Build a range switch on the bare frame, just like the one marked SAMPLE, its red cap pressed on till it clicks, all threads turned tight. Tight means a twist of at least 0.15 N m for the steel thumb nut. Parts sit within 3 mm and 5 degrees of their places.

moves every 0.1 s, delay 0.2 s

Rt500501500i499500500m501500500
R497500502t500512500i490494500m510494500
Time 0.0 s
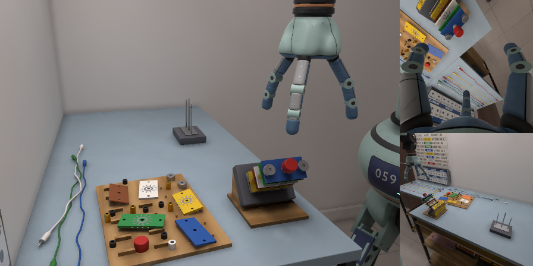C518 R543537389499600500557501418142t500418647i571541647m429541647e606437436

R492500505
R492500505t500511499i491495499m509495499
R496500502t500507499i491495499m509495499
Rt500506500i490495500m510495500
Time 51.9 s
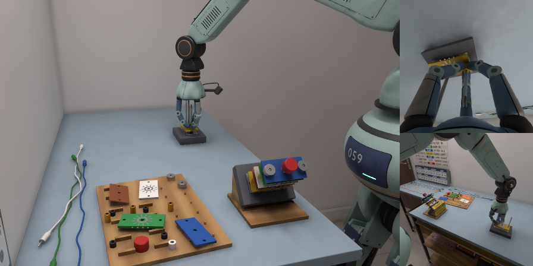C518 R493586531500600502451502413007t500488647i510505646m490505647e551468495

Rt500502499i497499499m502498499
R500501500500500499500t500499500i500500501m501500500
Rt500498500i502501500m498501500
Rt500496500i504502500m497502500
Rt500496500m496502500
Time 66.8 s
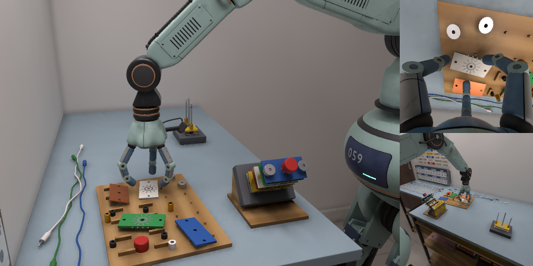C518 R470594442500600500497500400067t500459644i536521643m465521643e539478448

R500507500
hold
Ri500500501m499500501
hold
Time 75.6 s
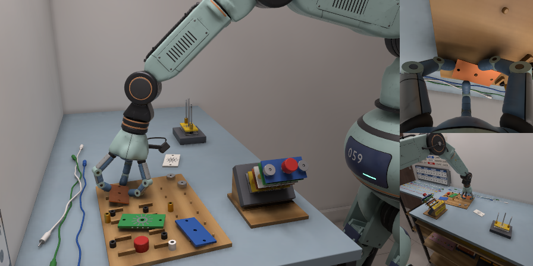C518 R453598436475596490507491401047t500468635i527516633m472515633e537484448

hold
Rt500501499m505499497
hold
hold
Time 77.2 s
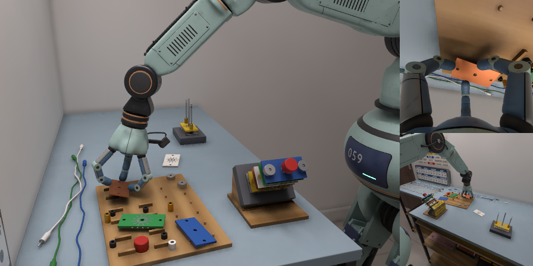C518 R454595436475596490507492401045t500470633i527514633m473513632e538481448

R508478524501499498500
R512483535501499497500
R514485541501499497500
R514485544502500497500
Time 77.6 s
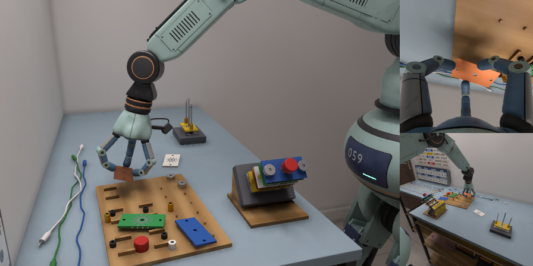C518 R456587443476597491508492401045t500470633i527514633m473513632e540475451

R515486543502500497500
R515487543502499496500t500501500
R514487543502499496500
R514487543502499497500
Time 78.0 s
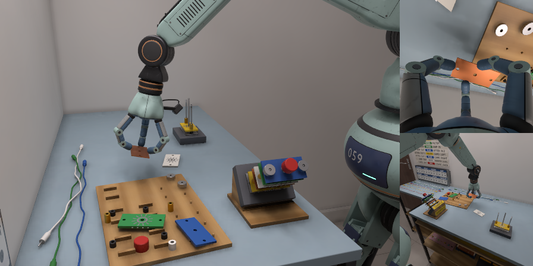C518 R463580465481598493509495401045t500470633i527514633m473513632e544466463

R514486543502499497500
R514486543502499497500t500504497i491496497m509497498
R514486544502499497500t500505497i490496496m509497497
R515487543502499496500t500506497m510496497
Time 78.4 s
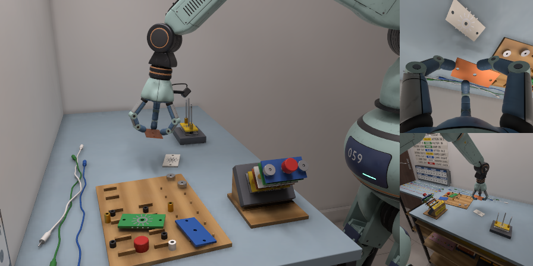C518 R469575482485599495510496401044t500469634i527514633m473513632e546462470

R515487543502499496500t500506497i489495495m511496495
R514486543502499497500t500505497i491496496m509497496
R514486543502499497500t500504498i492496497m508498497
R514487543502500497500
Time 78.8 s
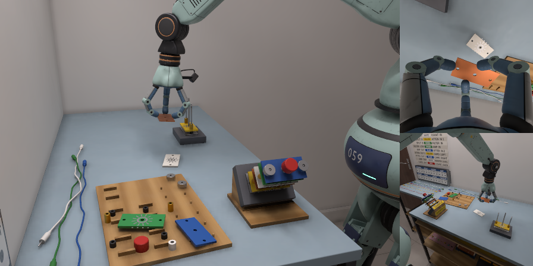C518 R475569501490599497511499401044t500470633i526514633m473513633e550460478

R514487543502500497500
R514487543502499497500
R514486544502499497500
R514487543502499497500
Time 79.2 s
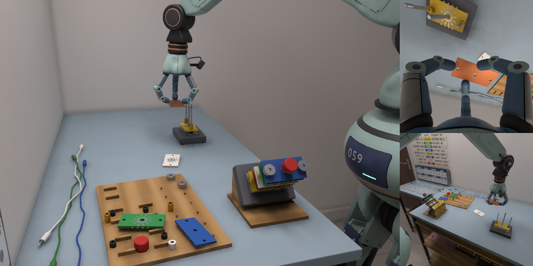C518 R482563520494600500512501401044t500470633i526514633m473513633e554458487

R514490542502499497500
R513496538502499497500
R509507526
R504515512501500499500
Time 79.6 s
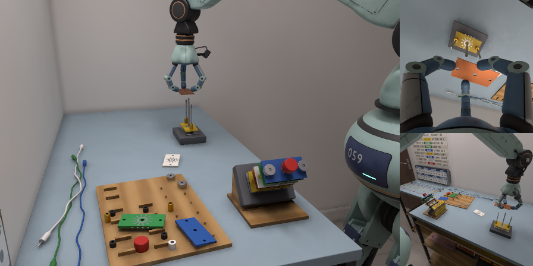C518 R488558539498600502513503401044t500470633i526514633m473513633e556460495

R501511503
R500504500
hold
hold
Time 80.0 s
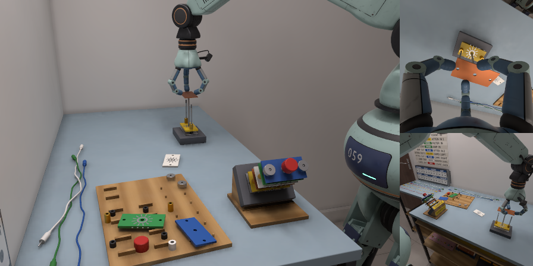C518 R490563544500600503514503401044t500470633i526514633m473513633e556464499

R499504501499499501500
R500509501499498502500
R500510501
R500509500
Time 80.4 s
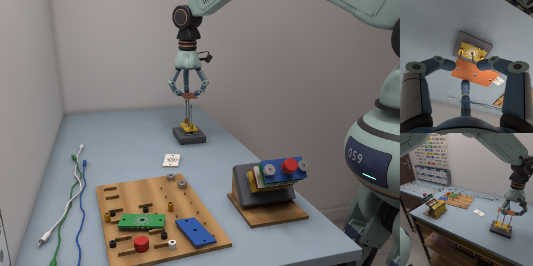C518 R489564545499600503515503401044t500470633i526514633m473513633e556464499

R500509499499500500500
R500510500
R500514500
R500518500
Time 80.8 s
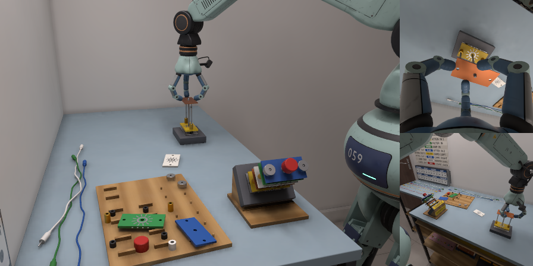C518 R490568545498600502515502401044t500470633i526514633m473513633e555466500

R500526500
R500532500i491497497m509497497
R500529501t500502499i491497496m509497496
R500521501i490497496m510497496
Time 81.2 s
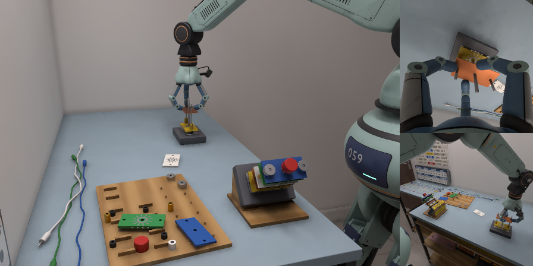C518 R490580545498600502515502401040t500474631i526513633m474513633e553473502

R500510501t500499501i497501499m503501499
R499503500
Ri499501500m495503503
Ri498501500m497502501
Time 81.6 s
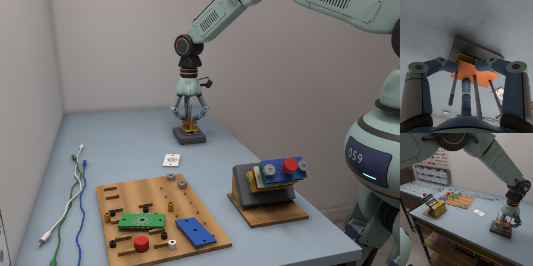C518 R490585545498600502516502401036t500474632i524513633m479512631e552476503

Rt500500501i499500500
Rt500494506i504503505m493504506
Rt500482513i519512514m479512515
Rt500462516i531519515m466519516
Rt500453512i537522509m459524512
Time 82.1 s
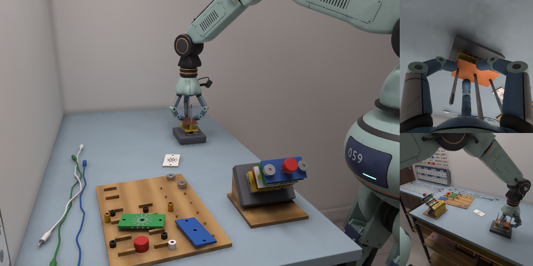C518 R489585545498600502516502401041t500472634i527514635m476514634e551476503

Rt500464502
Ri515509499m485509499
Rt500491498i508505498m491505498
hold
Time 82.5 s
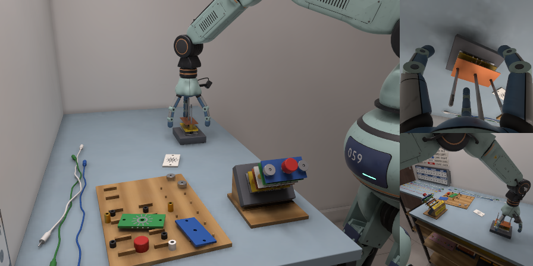C518 R489586545498600502515502401134t500424648i565537648m436538648e551476503

R500498500t500504500i497498499m503498499
R500487500t500515500i491495500m509494500
R500474500t500513500i490495500m509494500
R500459500t500510499i491495499m509495499
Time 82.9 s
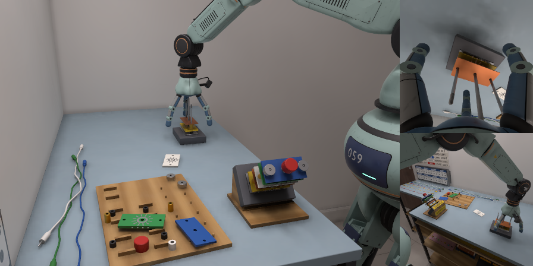C518 R489583545498600502515502401134t500425647i565537647m435538647e552475502

R500449498t500505499i491495499m509495499
R498449488500503500500t500504500i491495500m509495500
R495457475500506500500t500505500i490494500m510494500
R492478457499510500500t500506500i489494500m510494500
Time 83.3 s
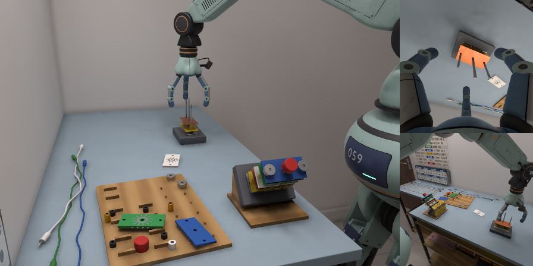C518 R489563543498600502514502401110t500436646i554531646m446531647e556463498

R490501443499513500500t500507500i490494500m510494500
R488510437499515500500t500508500i490494500m510494500
R488511435498515500500t500508500i490494500m510494500
R489511436498515500500t500508500i490494500m510494500
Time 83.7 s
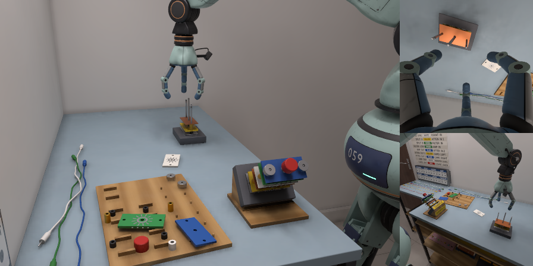C518 R486559523497600502498502400089t500442647i543525647m456525647e557456490

R489511437499515500500t500508500i490494500m511494500
R489511436499515501500t500511500i490494500m511494500
R489510437498514501500t500512500i489494500m511494500
R488511435498515500500t500512500i489494500m511494500
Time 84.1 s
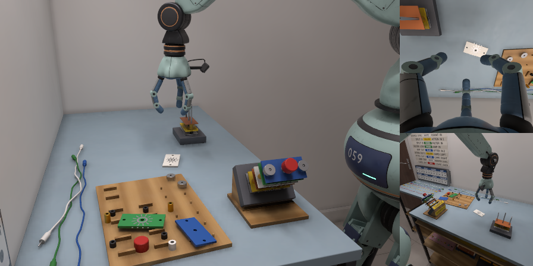C518 R481564495497600501475501403065t500452647i532518647m468518647e553454476

R488511437499515500500t500512500i489494500m511494500
R488511436499515501500t500512500i495497500m505497500
R489511436498515501500t500512500i495497500m505497500
R489511436498515500500t500512500
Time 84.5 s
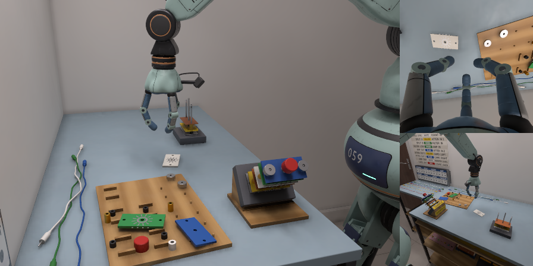C518 R476568467496600501454499411036t500468647i520512647m480511647e550456463

R488510435498515500500t500502499i494496498m507496498
R488511435498515501500t500504500i499499500m501499500
R489511436498515501500t500504499i495497498m505497498
R489511437498515501500t500510497i491495495m509495495
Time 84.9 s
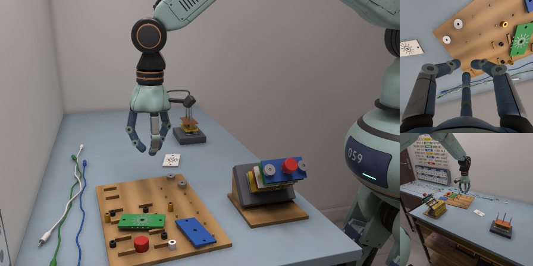C518 R471573438496600500435497424021t500478646i515509646m485508646e546462449

R488511436498515501500t500502500i501501500m498501500
R488511438498515500500
R489511437498515500500
R490511443498513501500t500498501
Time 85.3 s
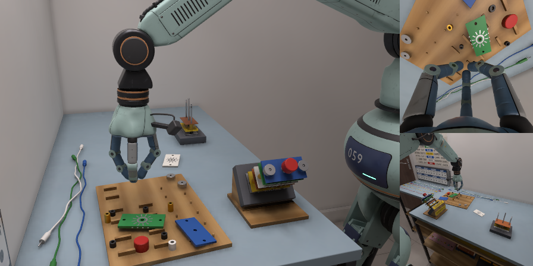C518 R465578406495600499417495444015t500483646i513507645m487507645e543478431

R491513450499511501500
R494517468499508500500
R496520484
R498513495499501501500
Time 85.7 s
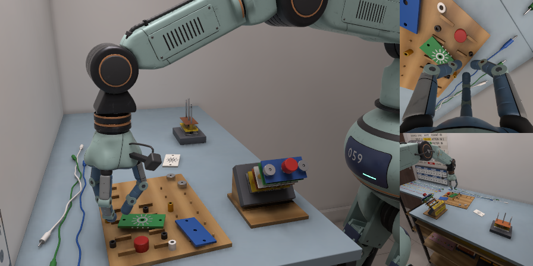C518 R462584386495600498409495458020t500482647i515509646m484509646e542497420

hold
hold
R499508501
R498516501
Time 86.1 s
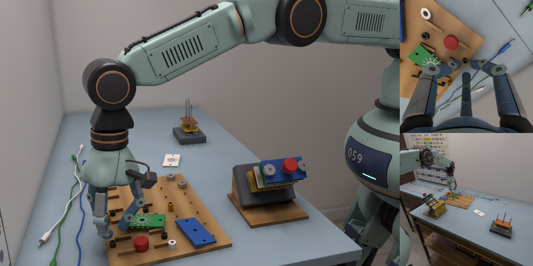C518 R462588384494600498409494459020t500481647i515509646m484509646e541501420

R499518500
R499515500
R499509500
hold
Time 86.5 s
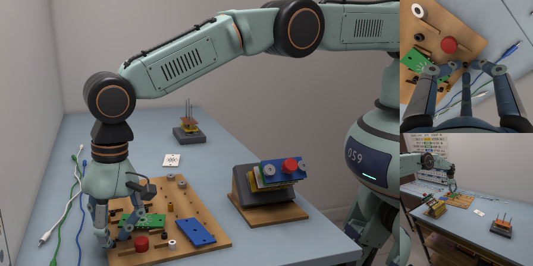C518 R461594384494600498409494459020t500481647i515509646m484509646e541506420

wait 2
Rt500505500i497498500m504498500
hold
Rt500505500
Rt500505500i497498500m504498500
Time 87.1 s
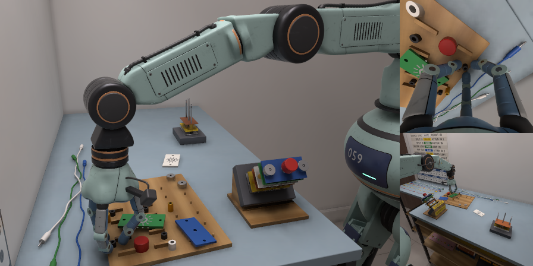C518 R461595384494600498409494459020t500482647i515509646m484509646e541508420

Rt500505500i497498500m504498500
Rt500505500i497498500
Rt500501500i500500501m501499500
Rt500503498i497498498m504497498
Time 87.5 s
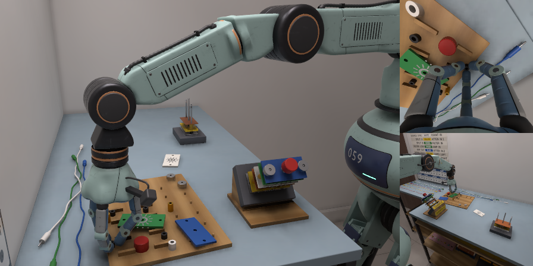C518 R461595384494600498409494459009t500489647i512507647m489507647e541508420

hold
hold
hold
R500496500
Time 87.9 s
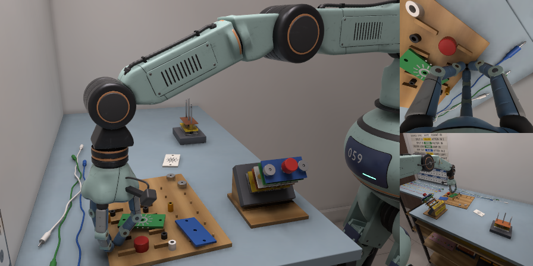C518 R461595384494600498409494459008t500489647i511506646m489507647e541508420

R500491500
R501483503
R502479509500499500500
R505480525500497500500
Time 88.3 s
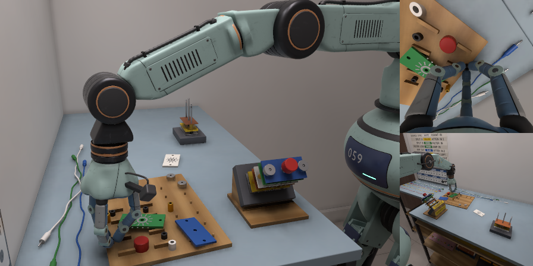C518 R461593385494600498409494459008t500489647i511506646m489507647e541506420

R510486543500495500500
R513488554500493499500
R514487559501492499500
R514487562501492500500
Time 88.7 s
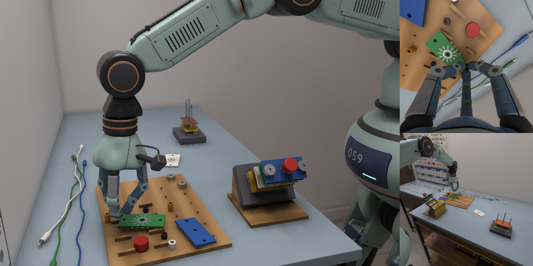C518 R464585398494600497411493454008t500489647i511506646m489507647e541488426

R514487561501493500500
R513487560501493499500
R513487560501492499500
R513488560501492499500
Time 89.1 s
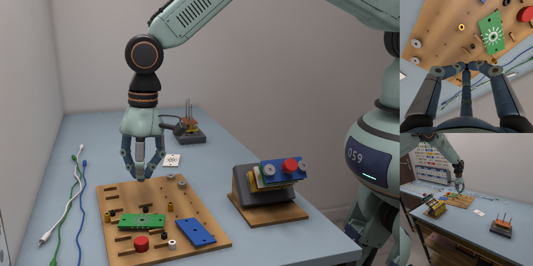C518 R470579425494600497417493444008t500489647i511506646m489507647e544470439

R514488561501493500500
R513488560500493500500
R513487562501492499500
R513488560501492499500
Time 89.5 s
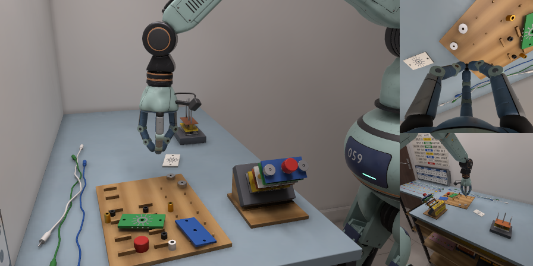C518 R476574452494600497425493435008t500489647i511506646m489507647e548459453

R513488559501493500500
R513487561501493500500
R514488560501492500500
R514488561501492500500i498500499m504497497
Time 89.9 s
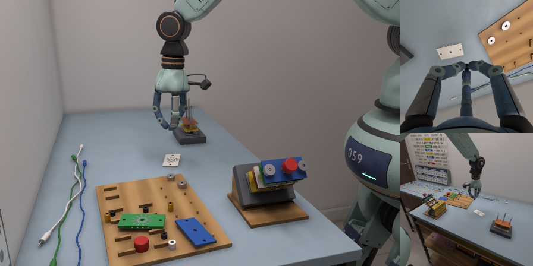C518 R481568479495600497433494426008t500489647i511506646m489507647e552453467

R513488560500493499500
R513488561500493500500
R513488559501492500500
R512489553501493500500
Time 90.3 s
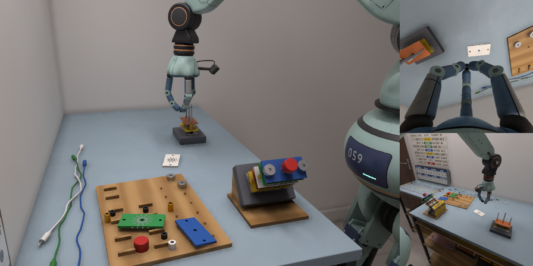C518 R487563506495600496442494419008t500489647i511507646m489506646e556451480

R510492547501494500500
R507501534501496500500
R504510518501498500500
R501509507
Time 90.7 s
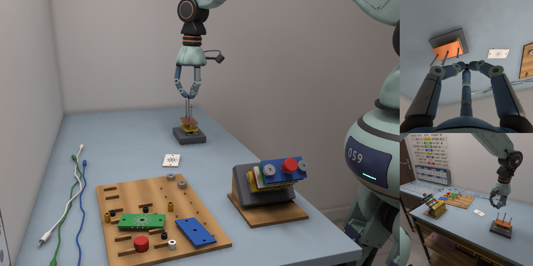C518 R493559529496600496451494413008t500489647i511507646m489506646e560454493

Rt500502499i497498499
R500500500
hold
R500501500
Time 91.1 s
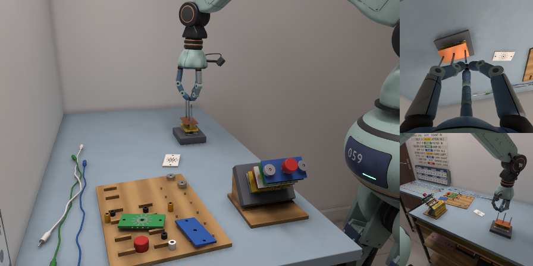C518 R493562531496600497452495413008t500489647i511507646m489506646e559455494

R500505500500500499500
R500508500500500498500
R500509501500500498500
R500510501
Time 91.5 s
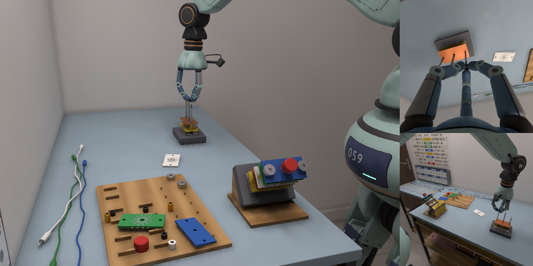C518 R493564531497600497451496413008t500489647i511507646m489506646e558457494

R500515500
R500521500
R500526500
R500529500
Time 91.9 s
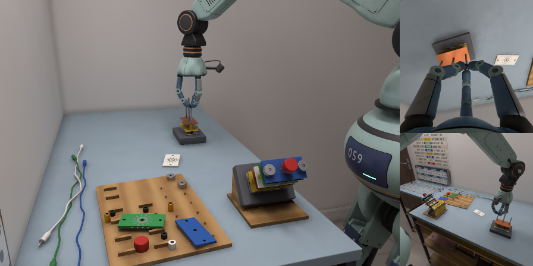C518 R493569532498600497451496413008t500489647i511507646m489506646e557459495

R500525500
R500517500
R500509500i498498499m504499499
hold
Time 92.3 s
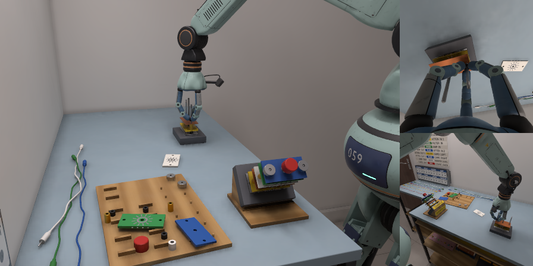C518 R493580532498600496451496413008t500489647i511507646m489506646e554465497

hold
Rt500501499i499499499m502499499
Rt500499500i500501500m500499500
Rt500498500i502501500m498501500
Rt500496500i504502500m496502500
Rt500496500i504502500
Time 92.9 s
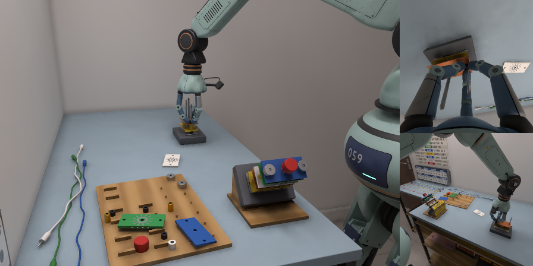C518 R493581532498600497451496413009t500489646i512506646m489507647e553466497

Ri502501500
Rt500497501m499500500
hold
Rt500497501
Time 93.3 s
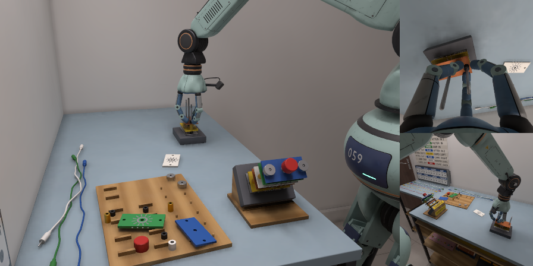C518 R493581532498600497451496413016t500485646i515508646m486509647e553466497

hold
hold
hold
R500488500t500495501i501501500m499501500
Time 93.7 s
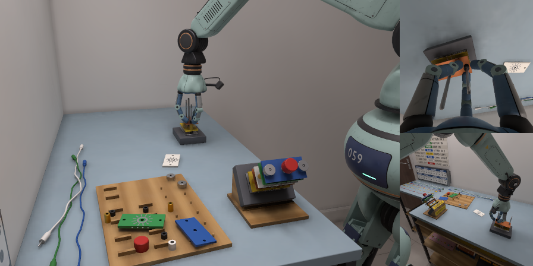C518 R493581532498600497451496413017t500484647i515508646m485508647e553466497

R500474500t500495500
R500459500t500498500m498501500
R500453495i501501500
R499465475500499500500t500501500
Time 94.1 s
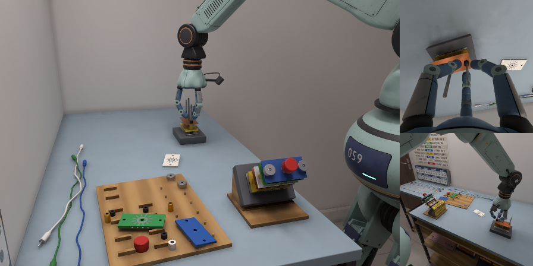C518 R493573532498600497451496413022t500479647i516509646m485509647e556460495

R497483453500498499500t500501500
R495499440500497499500
R495508437
R496511437500498499500
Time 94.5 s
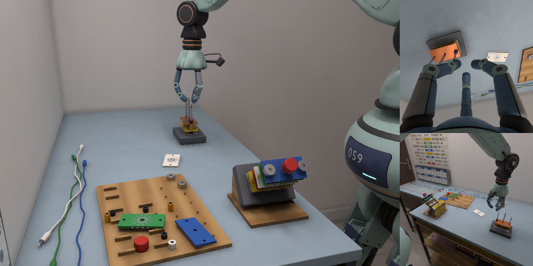C518 R492561518498600497453496412022t500480647i516510646m483509647e559451485

R496511436500497499500
R496511435500498500500
R496511436500498500500
R496511437500497500500
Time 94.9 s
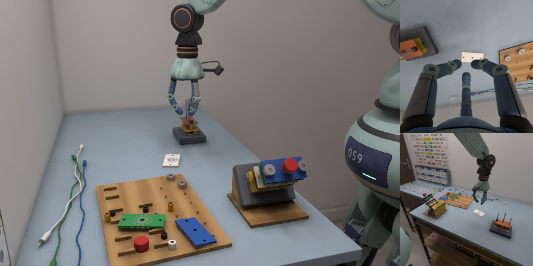C518 R490566489499600498456498410022t500481647i516510646m483509647e557449471

R495512436500497500500
R495512436500498500500
R495512435500498500500
R496511436500498500500
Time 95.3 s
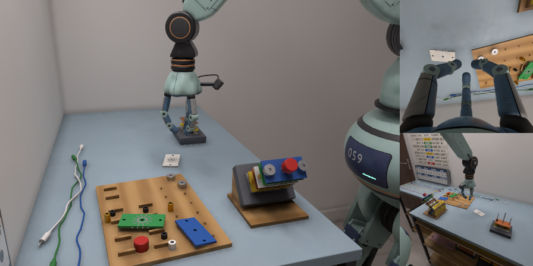C518 R489571461499600499460499409022t500481647i516510646m483509647e554451457

R496511435500498499500
R495511437499497500500
R495511437499497500500
R496511436500498500500
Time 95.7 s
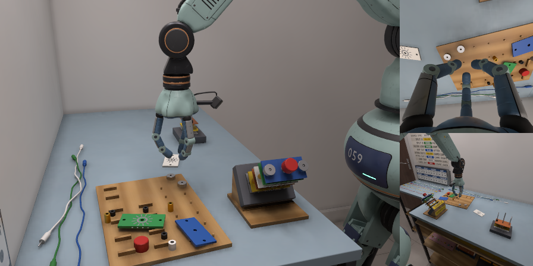C518 R487576433500600500462500407022t500481647i516510646m483509647e551457442

R496512438500498500500
R496513442500498500500
R496513451500498500500
R498517468
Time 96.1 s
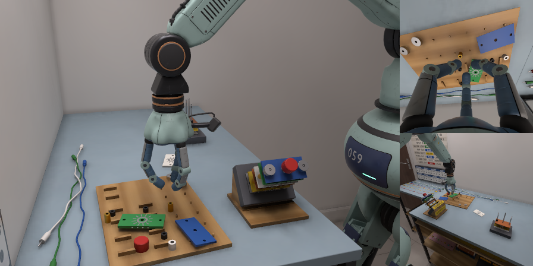C518 R485580408500600500465500406022t500481647i516510646m483509647e550464431

R499519485
R499512496
hold
hold
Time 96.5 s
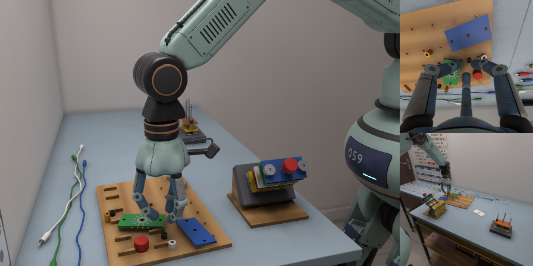C518 R484588393500600501467501406022t500481647i516510646m483509647e548474422

hold
R500508500
R500515500
R500517500
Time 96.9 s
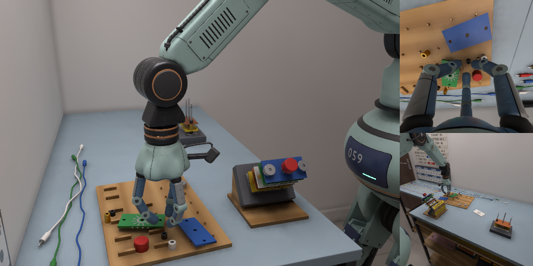C518 R484588393500600500467500406022t500481647i516510646m483509647e548474422

R500515500
R500509500
hold
hold
